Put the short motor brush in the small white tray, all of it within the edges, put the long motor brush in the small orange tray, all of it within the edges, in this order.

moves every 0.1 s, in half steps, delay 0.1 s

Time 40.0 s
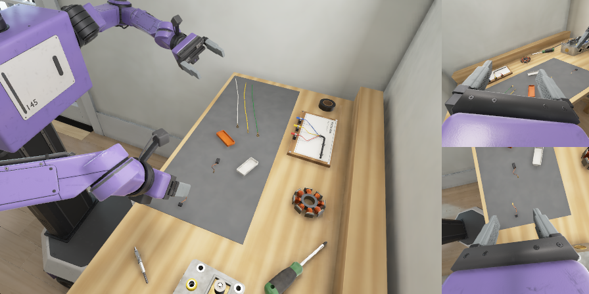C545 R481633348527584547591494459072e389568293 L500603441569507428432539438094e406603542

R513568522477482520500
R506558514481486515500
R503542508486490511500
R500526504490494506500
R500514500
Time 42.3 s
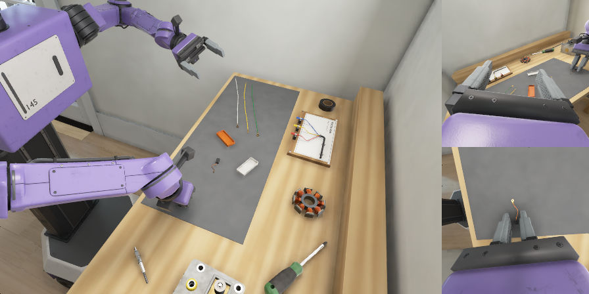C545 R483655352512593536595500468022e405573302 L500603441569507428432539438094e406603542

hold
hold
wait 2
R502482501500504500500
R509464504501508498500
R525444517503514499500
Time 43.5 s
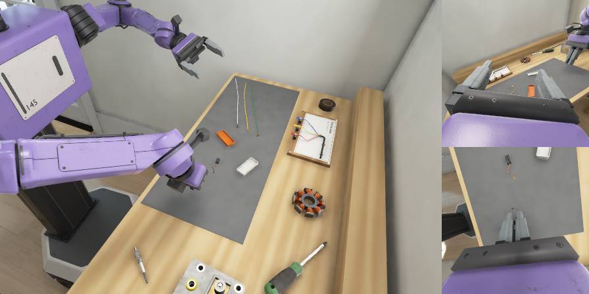C545 R495642361518591536589501453009e412569312 L500603441569507428432539438094e406603542

R598500567505528494500
R597506564505526494500
R591512559505524494500e550544583
R582516555504522496500
R564514541503520495500
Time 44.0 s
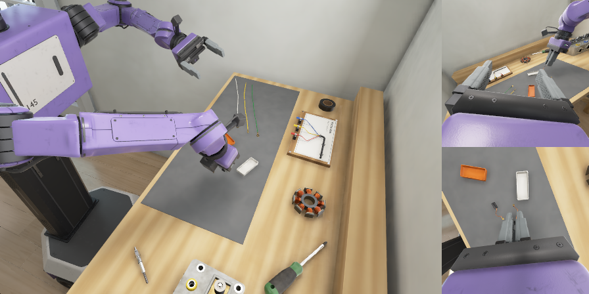C545 R516643375528589535578501437009e424576331 L500603441569507428432539438094e406603542

R547512530502514496500
R528506516
R514504507501504498500
R505502503
hold
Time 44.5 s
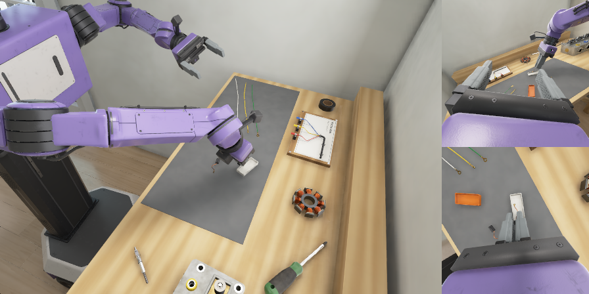C545 R524645380532588534573500431009e427580339 L500603441569507428432539438094e406603542

hold
hold
hold
hold
R505502503
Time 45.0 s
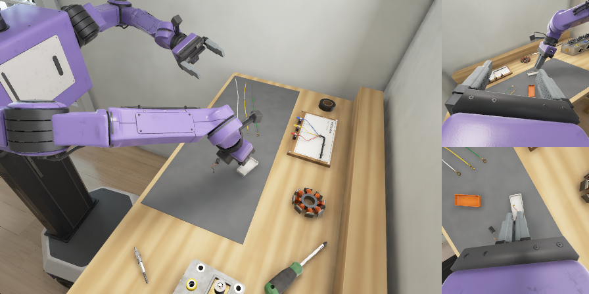C545 R525645381532588534572500431009e427580339 L500603441569507428432539438094e406603542

R511504505
R512512508
R512520508
R507528504
R506528501
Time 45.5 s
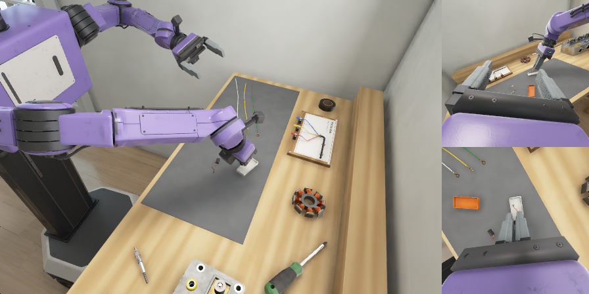C545 R527647382532588534572500431009e429585344 L500603441569507428432539438094e406603542

R503526499
R503520499
R499514502
R500506500500500500527
hold
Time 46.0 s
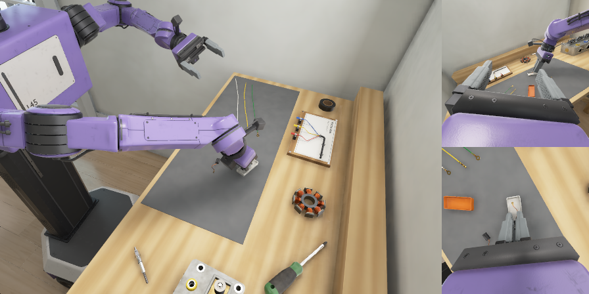C545 R527652382532588534572500431012e429587345 L500603441569507428432539438094e406603542

hold
hold
R500500500
hold
hold
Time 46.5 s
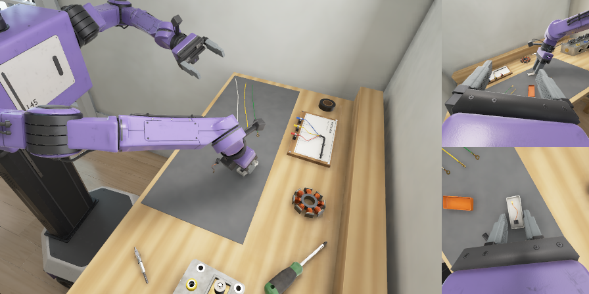C545 R527652382532588534572500431036e429588345 L500603441569507428432539438094e406603542

hold
R497482496 L501504489505502503478
R495462493 L505508476511506505500
R488434479 L507516459517512511500
R479422461 L510520445522514513500
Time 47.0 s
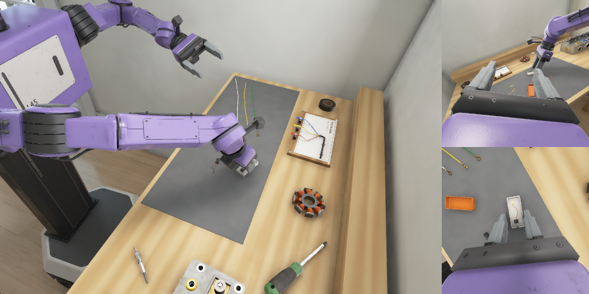C545 R527648381532588534572500431036e428583343 L501604438567511427430540441072e410598542

R466416434e470430418 L510528431530518517500
R455418415e457430407 L509530424533520519500
R447428400 L510534422534522521500
R444436394 L510534422534522521500
R439448389 L510536427535522520500
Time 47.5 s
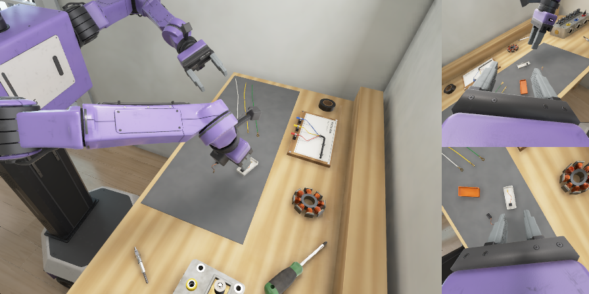C545 R519631365533588534572500431036e419568323 L504611423553537423417540462072e431584534

R438454386 L509538428535520520500
R437462384 L508540430535520520500
R437466384 L506542429534520521500
R436470381 L507546432534522521500
R436472381e429498436 L505548436535522520500
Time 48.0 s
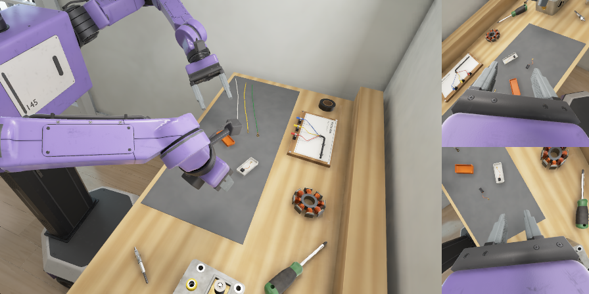C545 R505621340533588534572500431036e404561306 L506620407533563430407533486072e449573516

R436476381 L506550438535522520500
R436480381 L504554442535520520500
R435482380 L503558445535520520500
R437482384e437512460 L502562452533520519500
R449486405e453514470 L498564459532520521500
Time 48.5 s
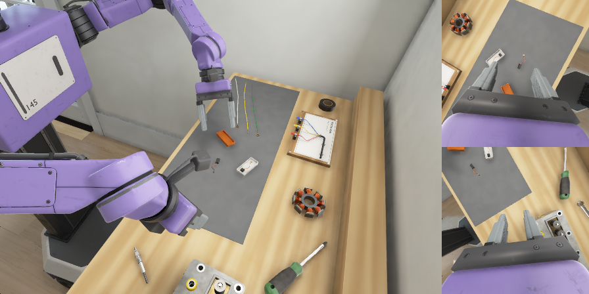C545 R492616314533588534572500431036e388562295 L507632394510584446402518509072e461570492

R466492434e470512480 L496564467529518519500
R484496465 L497556479526516515500
R494498486 L497548487520512510500
L497532496514508507500
L498520499509506504500
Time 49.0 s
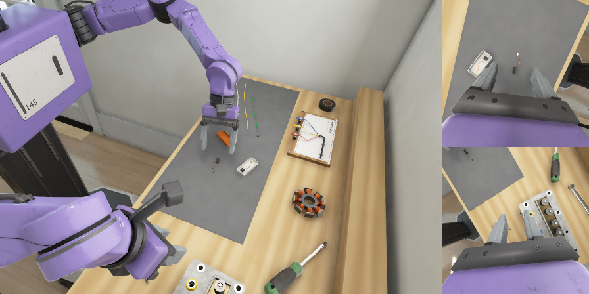C545 R486615302532588534572500431036e384563292 L506644388493593464403502524072e465573475

L500508500
L500504500
hold
R499500502
hold
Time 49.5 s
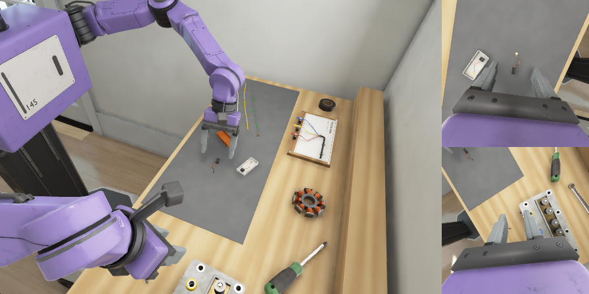C545 R486615302532588534572500431036e384563292 L506646387491594467403500526072e465574473

hold
hold
L500508500500500500460
L499518497500500500460
L499530497500498500462
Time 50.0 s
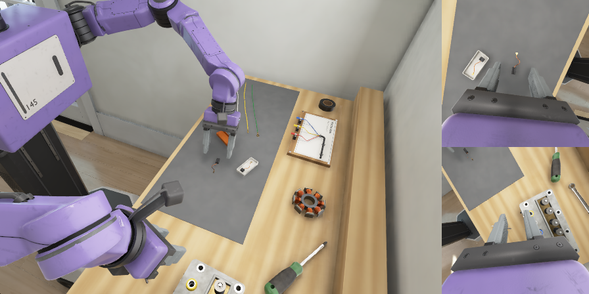C545 R486615303532588534572500431036e384563292 L506647387491594466403500526033e465575473

L499536497
L498534499
L500528500
L500518500
L500510500
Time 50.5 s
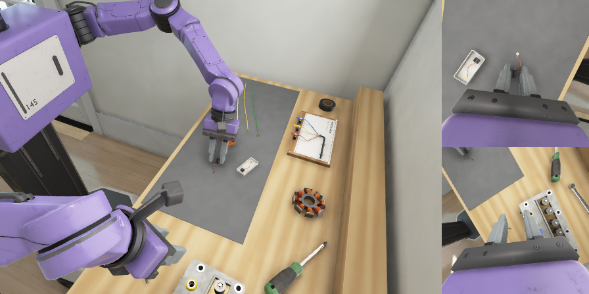C545 R486615303532588534572500431036e384563292 L506654387491594466403500525023e466578472

hold
hold
hold
L500500500500500500478
hold
hold
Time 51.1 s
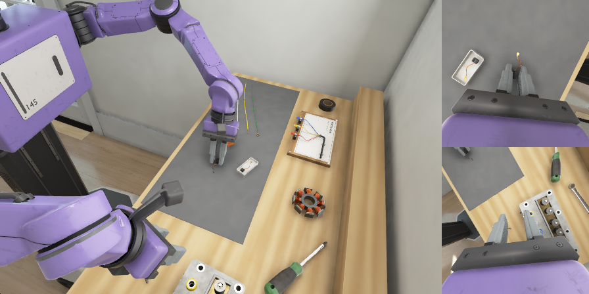C545 R486615303532588534572500431036e384563292 L506655387491594466403500525009e466578472

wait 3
L500490500500494500500
L501480503500486500500
L504464506500476500500
L503456513500470500500
L504450520500464500500
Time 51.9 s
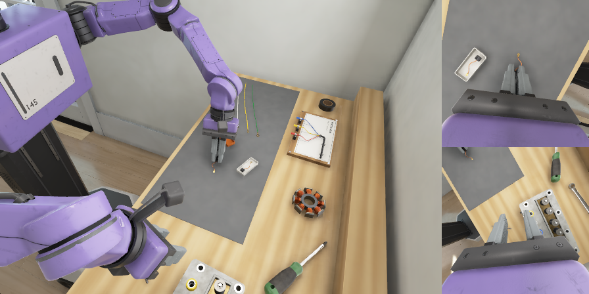C545 R486615303532588534572500431036e384563292 L506651387495594466401500516009e465575474

L506452532500462500500
L507462544502460501500
L509472554502460501500
L509486558502460501500
L510494561500460500500
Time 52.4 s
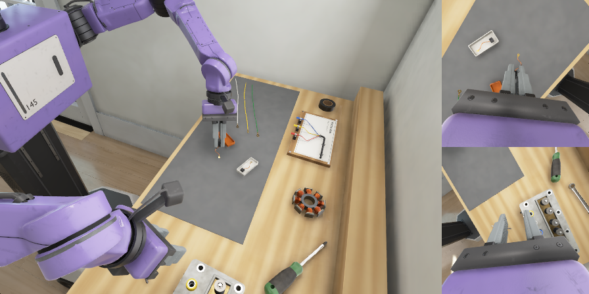C545 R486615303532588534572500431036e384563292 L508642396505594466401500486009e462567484

L509504563502458501500
L509508563502458501500
L509512558502462501500
L507514553500466500500
L506512541500474500500
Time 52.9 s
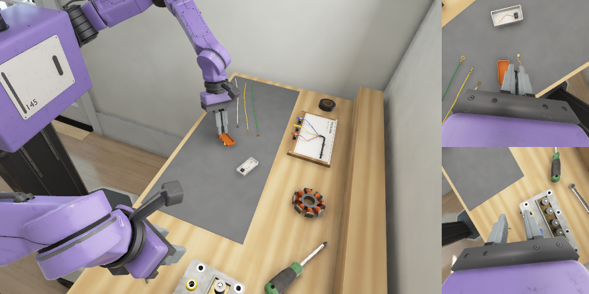C545 R486615303532588534572500431036e384563292 L510643409515594469410500456009e458565494

L505510530500480500500
L503506517
L501504507502494501500
L501500503
hold
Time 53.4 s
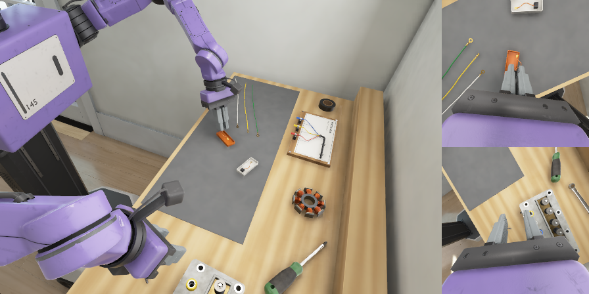C545 R486615303532588534572500431036e384563292 L510645415518594472416500446009e458565496

hold
hold
hold
L504502504
L509502509
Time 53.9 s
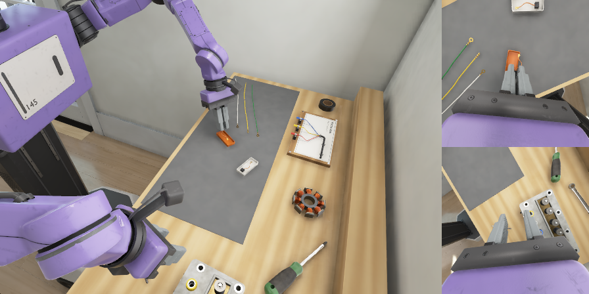C545 R486615303532588534572500431036e384563292 L511645415518594472416500446009e458565496

L512504513
L513506511
L508512506
L504518502
L500522500
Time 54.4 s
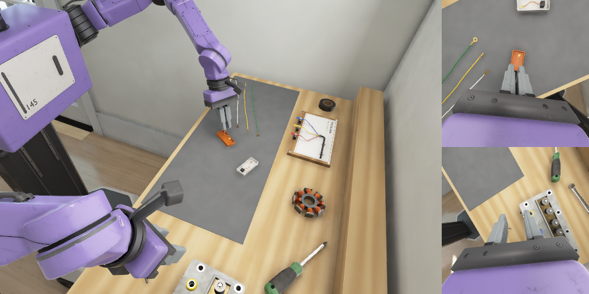C545 R486615303532588534572500431036e384563292 L513646417518594472416500446009e458566497

L500526500
L500524500
L500522500498498499500
L500514500
L499510502500500500527
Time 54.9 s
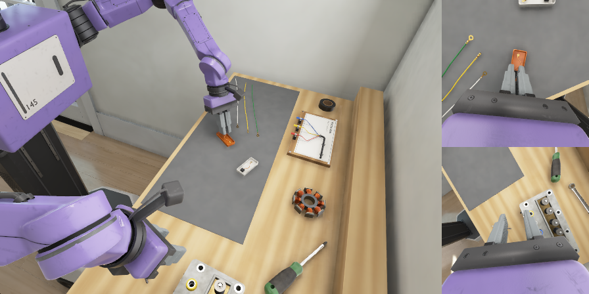C545 R486615303532588534572500431036e384563292 L513652416518594472416500446009e459568496

hold
hold
hold
hold
hold
L500482500500500500534
